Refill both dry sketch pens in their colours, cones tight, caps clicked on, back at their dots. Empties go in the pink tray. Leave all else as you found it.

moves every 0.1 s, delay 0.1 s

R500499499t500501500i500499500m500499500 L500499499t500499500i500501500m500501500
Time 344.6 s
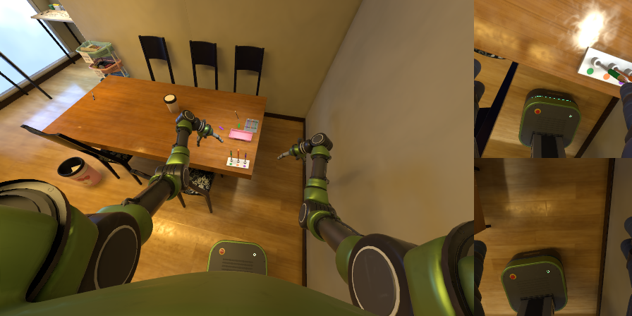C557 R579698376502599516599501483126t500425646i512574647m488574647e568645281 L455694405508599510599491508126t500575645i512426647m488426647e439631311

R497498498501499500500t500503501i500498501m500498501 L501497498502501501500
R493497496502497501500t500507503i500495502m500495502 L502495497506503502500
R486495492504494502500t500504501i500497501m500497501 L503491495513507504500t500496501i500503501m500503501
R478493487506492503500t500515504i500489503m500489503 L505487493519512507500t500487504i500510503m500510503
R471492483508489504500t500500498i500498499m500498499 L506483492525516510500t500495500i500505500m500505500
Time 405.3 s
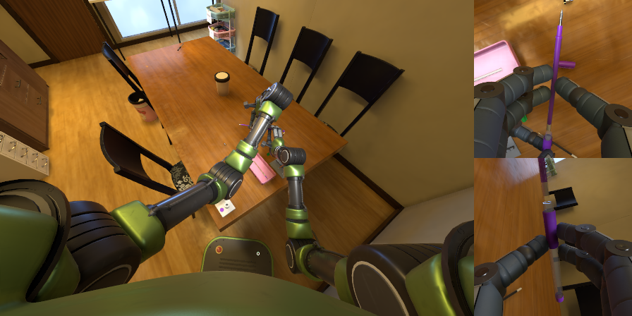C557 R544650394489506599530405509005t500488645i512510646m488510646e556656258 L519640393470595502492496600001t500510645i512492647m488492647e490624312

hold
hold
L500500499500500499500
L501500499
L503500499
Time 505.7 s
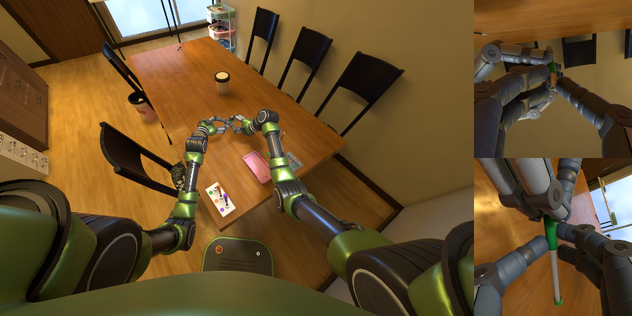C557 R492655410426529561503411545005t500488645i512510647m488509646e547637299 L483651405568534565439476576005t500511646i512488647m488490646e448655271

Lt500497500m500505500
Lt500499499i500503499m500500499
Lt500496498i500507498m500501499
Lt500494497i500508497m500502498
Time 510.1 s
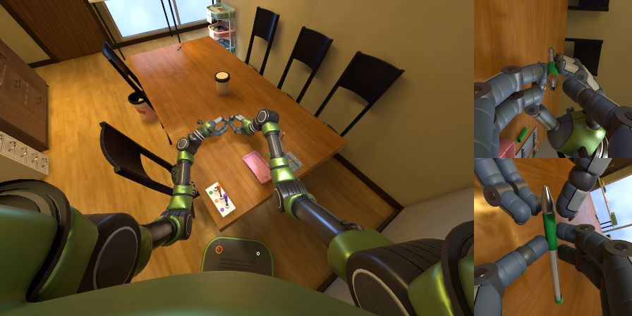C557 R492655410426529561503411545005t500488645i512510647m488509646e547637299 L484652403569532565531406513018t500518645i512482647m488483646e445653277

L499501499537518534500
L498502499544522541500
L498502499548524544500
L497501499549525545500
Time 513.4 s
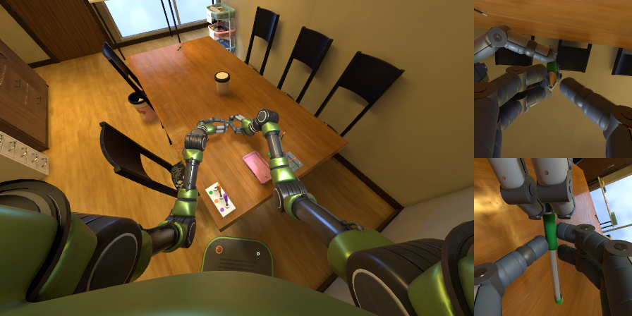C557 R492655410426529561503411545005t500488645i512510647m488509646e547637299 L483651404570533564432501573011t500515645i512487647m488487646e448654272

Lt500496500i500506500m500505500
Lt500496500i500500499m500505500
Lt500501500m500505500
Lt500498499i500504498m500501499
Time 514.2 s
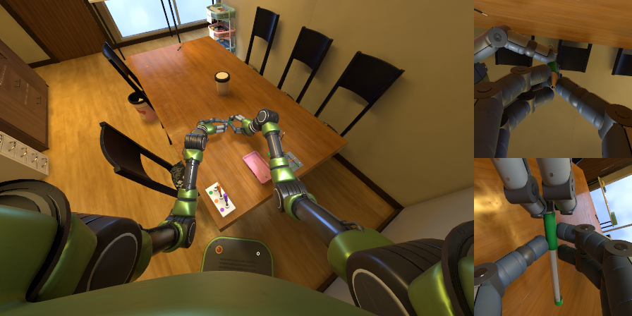C557 R492655410426529561503411545005t500488645i512510647m488509646e547637299 L483651404570533564432502573001t500510645i512490647m488494646e448654272

L499500500470486473500t500498499
L498500501462482466500i500505499m500499500
L498501500457479461500
L498501500455478460500
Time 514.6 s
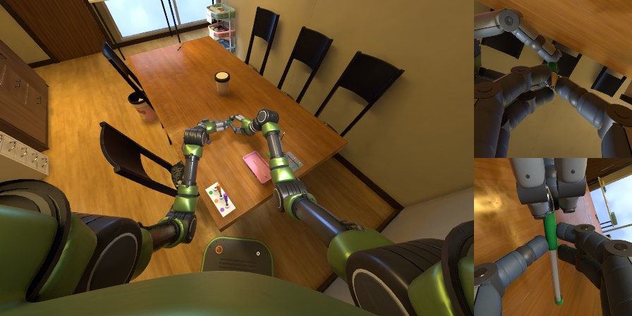C557 R492655410426529561503411545005t500488645i512510647m488509646e547637299 L482651405570533563429539558001t500510645i512490647m488494646e449653277

L498502499454478459500
L499502499453479459500
L499502498453479459500i500505498m500501500
L499502498454479459500
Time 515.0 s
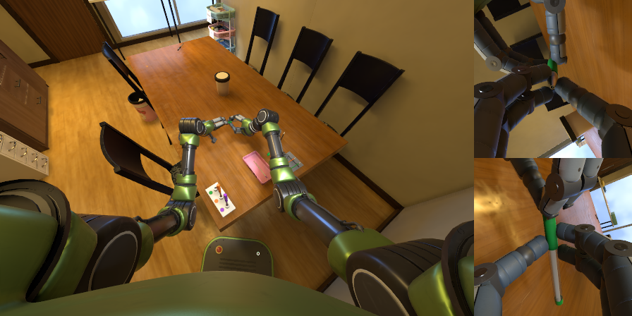C557 R492655410426529561503411545005t500488645i512510647m488509646e547637299 L482652405569532564452587508002t500510645i512490647m488494646e448650287

L500503497454479459500t500497499i500506498
L500502497454479458500
L501502497454479458500
L501501496454479458500
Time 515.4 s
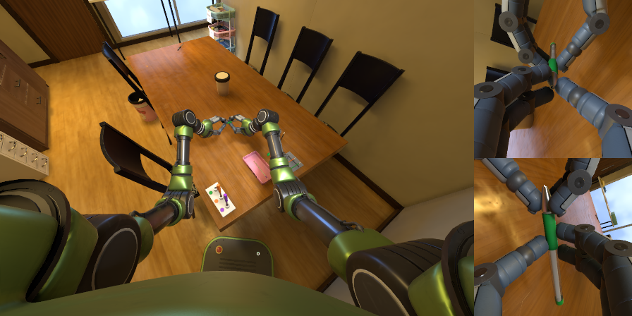C557 R492655410426529561503411545005t500488645i512510647m488509646e547637299 L482653404569533564501588453001t500510645i512490647m488494646e445646294

L502501496454479458500
L502500496454479458500
L502500496454479458500
L502499496454479459500
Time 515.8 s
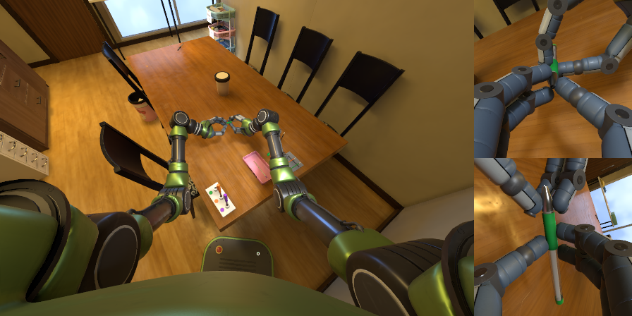C557 R492655410426529561503411545005t500488645i512510647m488509646e547637299 L482653403569533564551541424001t500510645i512490647m488494646e442645296

L502499496454479458500
L503498496455479458500
L503497497455478458500
L503497497455478458500
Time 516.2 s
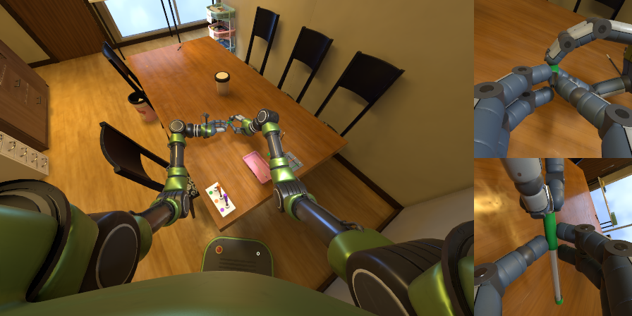C557 R492655410426529561503411545005t500488645i512510647m488509646e547637299 L483653403569534564572472436001t500510645i512490647m488494646e441647292

L503496498455478458500
L502496498456479459500
L502496498460481463500
L501497499468484470500
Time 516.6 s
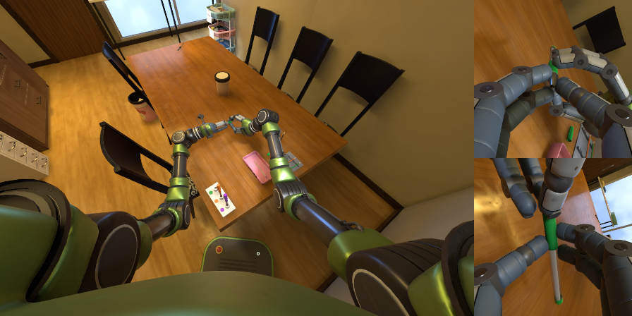C557 R492655410426529561503411545005t500488645i512510647m488509646e547637299 L483652402569534564555418484001t500510645i512490647m488494646e443651283

L501498499480490481500
L500499499490495490500t500498500
Lt500499500m500499500
Li500505498
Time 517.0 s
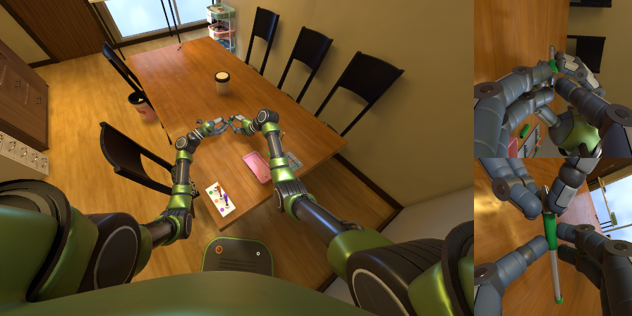C557 R492655410426529561503411545005t500488645i512510647m488509646e547637299 L484652402570533563530406516001t500510645i512490647m488494646e445653278

Lt500498499
hold
hold
L499498498
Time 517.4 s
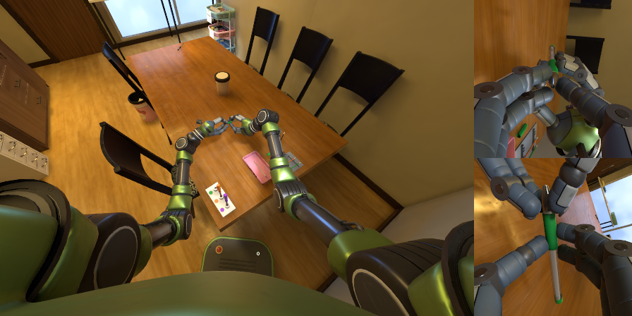C557 R492655410426529561503411545005t500488645i512510647m488509646e547637299 L484652402570533563529406517002t500511645i512491647m488494646e445653277

L497497496
L495496494
L493496492
L491495490
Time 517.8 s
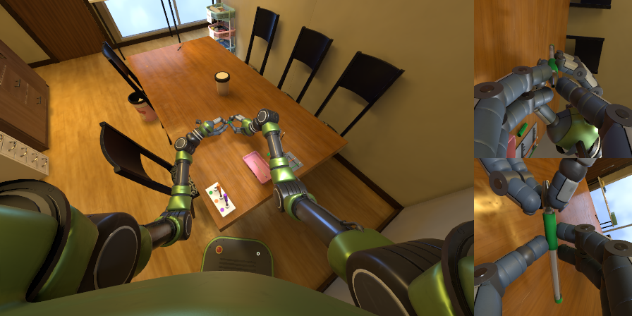C557 R492655410426529561503411545005t500488645i512510647m488509646e547637299 L483651402570533563529406517002t500511645i512491647m488494646e444653277

L490494489
L490493489
L490494490
L492495491
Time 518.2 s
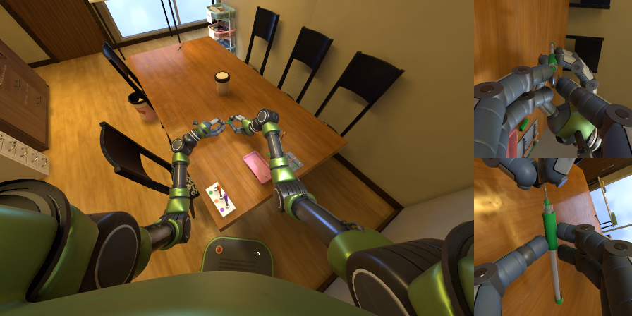C557 R492655410426529561503411545005t500488645i512510647m488509646e547637299 L479650398570533563529406517002t500511645i512491647m488494646e444654274

L494496494
hold
hold
hold
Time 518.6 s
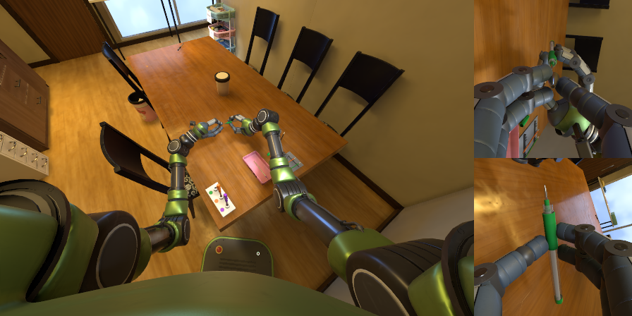C557 R492655410426529561503411545005t500488645i512510647m488509646e547637299 L477648396570533563529406517002t500511645i512491647m488494646e444654272

R502500497501497496500
R505501493502493490500
R509501488503486482500
R513502483504480475500 L501499499500500501500
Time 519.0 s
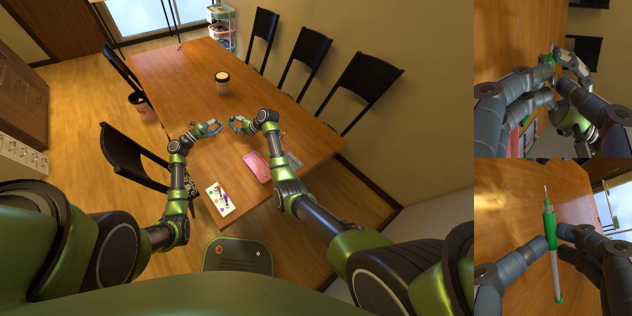C557 R493655409425532558495410544005t500488645i512510647m488509646e547636299 L477648396570533563529406517002t500511645i512491647m488494646e444654272

R516503479505475469500 L502502499498502505500
R518504476505471467500 L505505499497505510500
R519505473503468466500 L510511500494510518500
R520505472501467467500 L515516501491514526500
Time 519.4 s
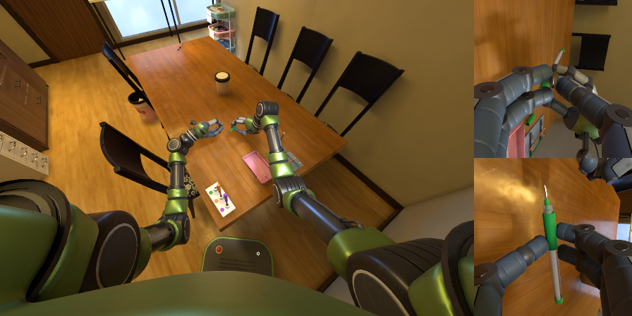C557 R498657401426555539454417531005t500488645i512510647m488509646e546634302 L478650396570539560536408518002t500511645i512491647m488494646e443654273

R521505470500466467500 L518521502487517533500
R521505469500465467500 L520524503485519537500
R522505466502465465500 L521525503485520539500
R523506463504466464500 L521526503485520539500
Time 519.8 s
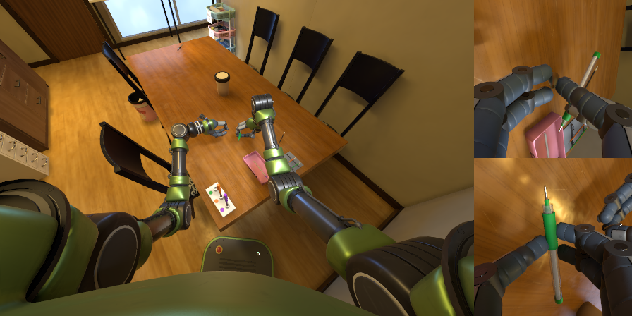C557 R505660391442580514419441505005t500488645i512510647m488509646e542631304 L484658397559570540570431519002t500511645i512491647m488494646e444650285

R524507458507467463500 L521526502485520539500m500501500
R525508454510469462500 L521525502485520539500t500497499
R527509450513473461500 L521523502486519536500t500496499i500506498m500502500
R528509448516478461500 L519521501488517532500
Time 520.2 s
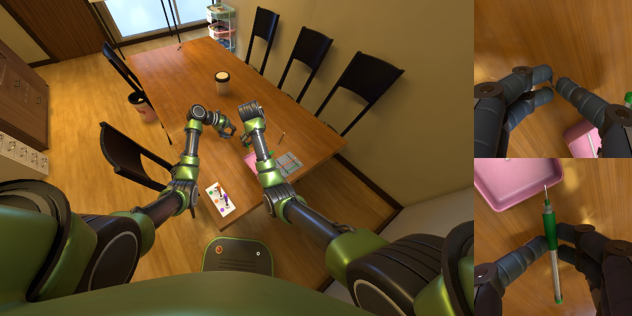C557 R514663378477597506407480469005t500488645i512510647m488509646e538637296 L490668397528595514595471508002t500511645i512491647m488494646e450641302

R528508449517484465500 L515520500491513525500i500506497
R526507453516490470500 L511519500494509518500
R520505464513494478500 L506519500497505511500
R513504475509497485500 L503519500t500497499i500506498
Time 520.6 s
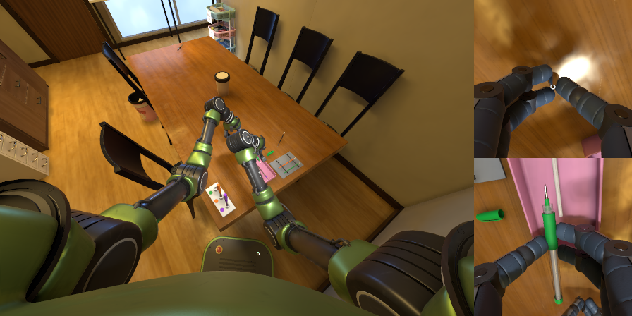C557 R525666365513596523414523454005t500488645i512510647m488509646e539650277 L496675401502600502600498494000t500510646i512491647m488495646e459632317

R507502487505499492500 L501517499t500498499i500505498m500499500
L500514499
L500510499500500500500
hold
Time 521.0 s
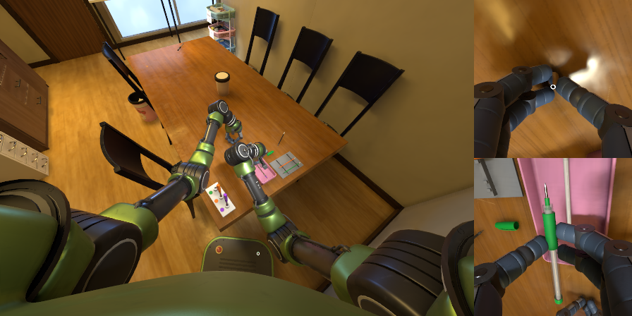C557 R526666358522593529418534453005t500488645i512510647m488509646e542653265 L494681398499600501600501494001t500511646i512491647m488495646e460631314

L500502499
Li500504499
Lt500499500i500501500
Lt500501500i500499500m500499500
Lt500503500i500498500m500498500
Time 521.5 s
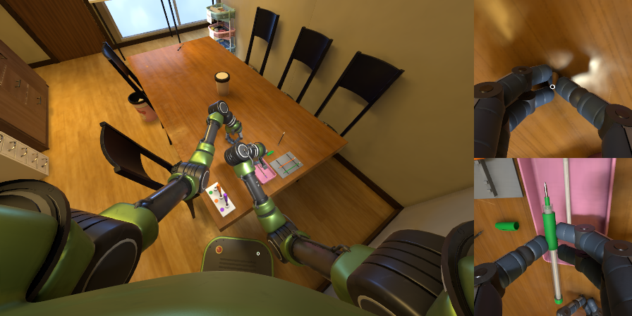C557 R526667358522593529418534453005t500488645i512510647m488509646e542653265 L495681398499600501600501493001t500510645i512490647m488495646e460631314

Lt500504500i500496500m500496500
Lt500506500i500495500m500495500
R500499499 Lt500508500i500492500m500492500
Lt500509501i500492500m500493501
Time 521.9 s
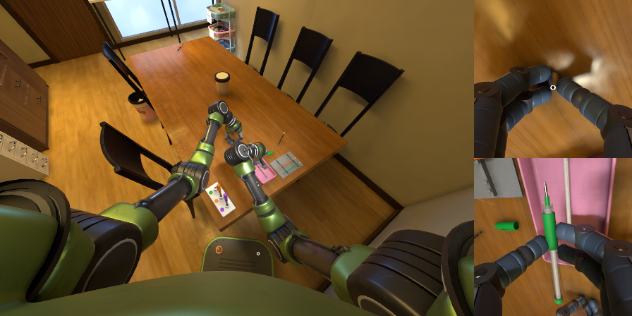C557 R526667358522593529418534453005t500488645i512510647m488509646e542653265 L495681398499600501600501493004t500512645i512489646m488492646e460631314

Lt500508502i500493501m500494501
Lt500507502i500495501
Lt500503502i500499501
Lt500499500i500502500m500501500
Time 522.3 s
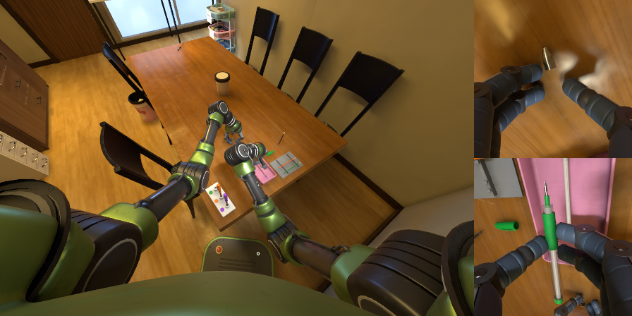C557 R526666358522593529418534453005t500488645i512510647m488509646e542653265 L494681398499600501600501493018t500518645i512481647m488485646e460631314

Lt500497499i500504499m500503499
hold
Lt500497499i500503499
hold
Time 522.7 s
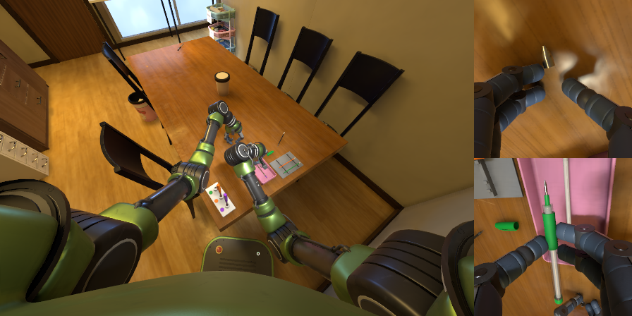C557 R526667358522593529418534453005t500488645i512510647m488509646e542653265 L495681398499600501600501493015t500517644i512484646m488486646e460631314

hold
L500499499i500501500
L500497499
L500493499
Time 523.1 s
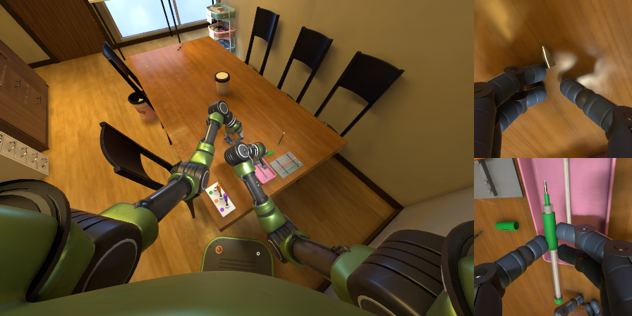C557 R526666358522593529418534453005t500488645i512510647m488509646e542653265 L495681398499600501600501493012t500515644i512485646m488487646e460631314

L500489499
L500485498t500503502i500498501m500496501
L500483498
L500484499
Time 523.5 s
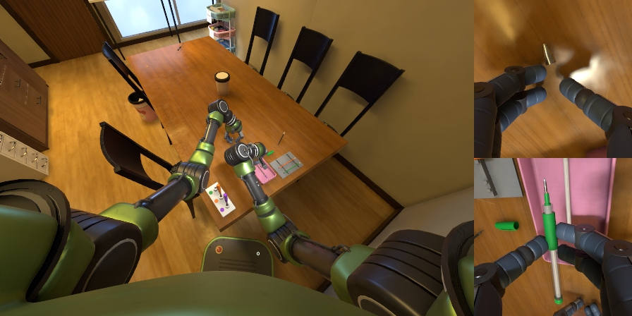C557 R526666358522593529418534453005t500488645i512510647m488509646e542653265 L495679398499600501600501494012t500515644i512485646m488487646e460631314

L500488499
L500492499
hold
hold
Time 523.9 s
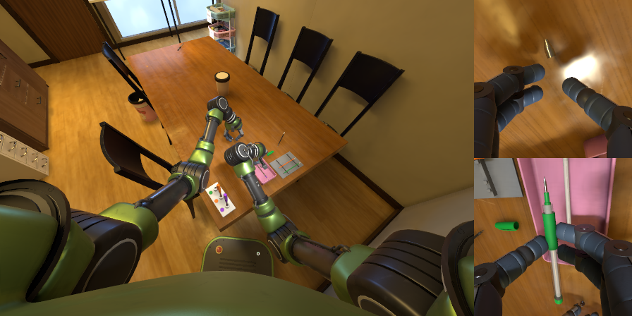C557 R526666358522593529418534453005t500488645i512510647m488509646e542653265 L494675398499600501600501494017t500518646i512484647m488484646e460630314

hold
R500499498502500501500
R501499498506500503500
R501500497511500507500
R502500496515500510500
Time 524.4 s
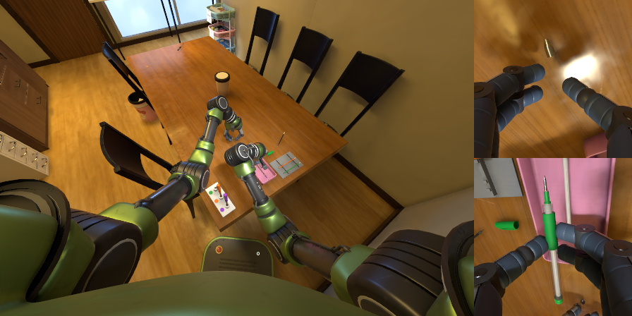C557 R526666358521593531418534454005t500488645i512510647m488509646e542653264 L494674398499600501600501494017t500518646i512484647m488483646e460630314

R503500494519500512500 L500499499
R504501493521500513500
R504501493521500513500
R504501494520500512500
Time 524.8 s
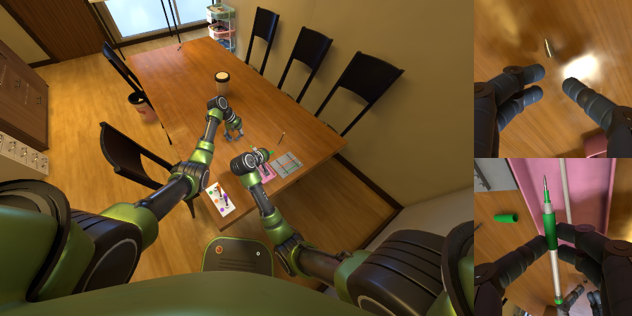C557 R527667357510587549414532461005t500488645i512510647m488509646e548656254 L494674398499600501600501494017t500518646i512484647m488483646e460630314

R503501495516500510500
R502501496512500507500
R501500497507500504500
hold
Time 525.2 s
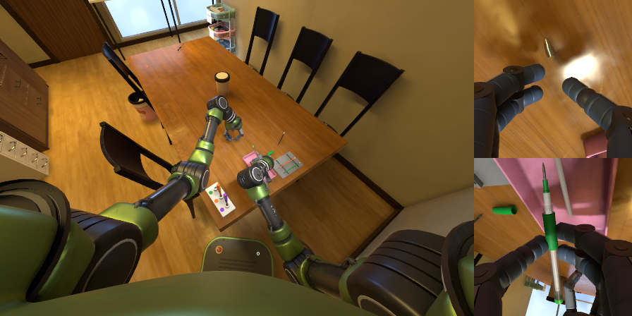C557 R528667356499576565410528466005t500488645i512510647m488509646e555657244 L494674398499600501600501494017t500518646i512484647m488483646e460630315

R500499499501500501500
hold
R499498501
R497496504
